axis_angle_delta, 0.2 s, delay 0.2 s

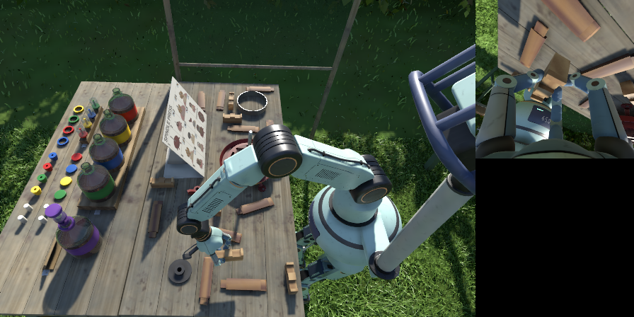R 428 139 129, -38 6 -92, 7 -99 -10, 24, tips 0 -27 146, 12 12 143, -12 12 143. Base. Camera 394 514 1165, -1 -61 -79, -100 -1 3

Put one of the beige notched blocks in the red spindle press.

position: 1.2 -0.2 3.6; rotation: 0.73 -0.03 -0.68 4.0; gripper: 1.0; thumb: 0.0 1.2 -0.4; index: -0.1 -0.7 -0.2; middle: 0.0 -0.7 -0.2
base: 0.0 0.0 0.0
